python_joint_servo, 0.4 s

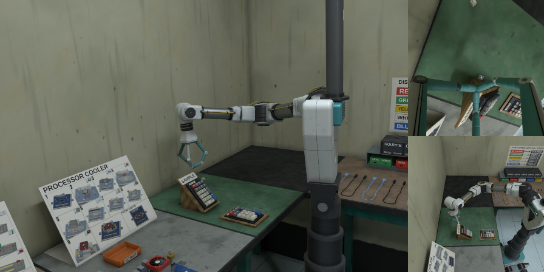R joints 73 38 -68 86 79 -103 -123, 629 -247 130, -11 1 -99, -97 22 11, 0, tips 0 -5 167, 5 3 167, -6 3 167. Torso joints 386. Base. Camera -156 1266 724, 42 -88 -24, -91 -42 -6
arm.servo_j([1.270, 0.668, -1.190, 1.493, 1.385, -1.796, -2.143])
arm.gripper.move(0.000)
arm.move_thumb(0.000, -0.005, 0.167)
arm.move_index(0.005, 0.003, 0.167)
arm.move_middle(-0.006, 0.003, 0.167)
torso.move(0.386)
base.move(0.000, 0.000, 0.000)

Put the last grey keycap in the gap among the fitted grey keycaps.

arm.servo_j([1.280, 0.371, -1.259, 1.016, 1.288, -1.683, -2.223])
arm.move_thumb(0.000, -0.002, 0.166)
arm.move_index(0.002, 0.001, 0.166)
arm.move_middle(-0.002, 0.001, 0.166)
